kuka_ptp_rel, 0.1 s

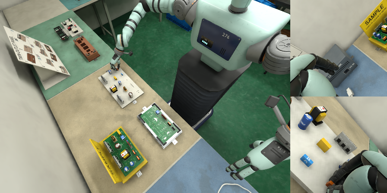R joints 4 77 -21 107 59 -45 48, 436 -436 26, 4 0 -100, 100 1 4, 3, tips 13 31 105, 18 46 106, 4 47 105. L joints 82 104 -57 121 113 -81 66, 441 346 346, 0 0 -100, -100 0 0, 81, tips 13 10 103, 18 -89 104, 3 -90 105. Torso joints 273. Base. Camera 645 225 767, -26 -41 -87, -78 62 -7

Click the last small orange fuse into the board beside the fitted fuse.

R: PTP_REL {A1 -0.06, A2 0.49, A3 0.24, A4 0.43, A5 0.36, A6 -0.23, A7 0.29}
R: GRIP(0.0)
R: SET_thumb({thumb_x 0.5, thumb_y 3.5, thumb_z -1.3})
R: SET_index({index_x -0.4, index_y -2.3, index_z -0.8})
R: SET_middle({middle_x 0.0, middle_y -1.6, middle_z -0.6})
